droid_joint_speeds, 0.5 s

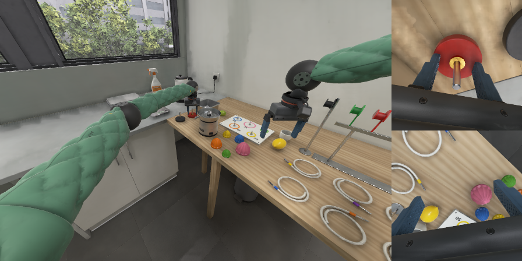R joints -18 131 22 131 120 -65 49, 555 -320 198, 0 0 -100, 0 100 0, 110. L joints 88 8 -87 43 -98 83 -144, 1079 22 29, 14 0 -99, 0 100 0, 52. Torso joints 615. Camera 152 -4 493, 83 0 -56, 0 -100 0

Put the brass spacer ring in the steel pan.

[0.00, 0.00, 0.00, 0.00, 0.00, 0.00, 0.00, 0.00, 0.00, 0.00, 0.00, 0.01, 0.00, 0.00, 0.01, 0.89, 0.000]
